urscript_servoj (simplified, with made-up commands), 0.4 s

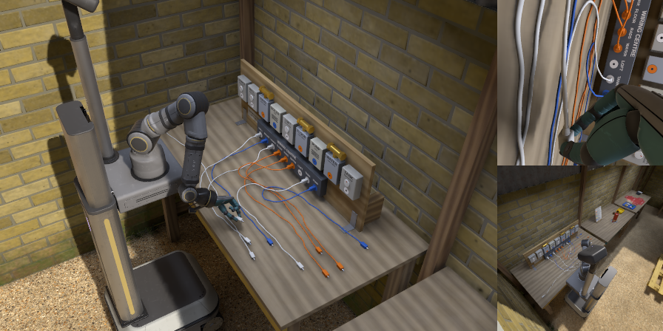R joints 40 45 -32 138 -49 -74 -45, 273 -314 55, 31 -70 -64, 91 41 0, 4, tips 13 26 104, 14 48 105, 6 37 56. Torso joints 585. Base. Camera -299 -1433 1318, 38 68 -63, 87 -49 -1
servoj([0.6935, 0.7823, -0.5589, 2.4132, -0.8574, -1.2918, -0.7923])
rq_move(244)
set_thumb([0.013, 0.026, 0.104])
set_index([0.014, 0.048, 0.105])
set_middle([0.006, 0.037, 0.056])
set_torso([0.585])
set_base([0.000, 0.000, 0.0000])

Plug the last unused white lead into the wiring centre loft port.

rq_move(254)
set_thumb([0.014, 0.037, 0.101])
set_index([0.015, 0.038, 0.101])
set_middle([0.006, 0.037, 0.055])
set_base([0.000, -0.069, 0.0000])
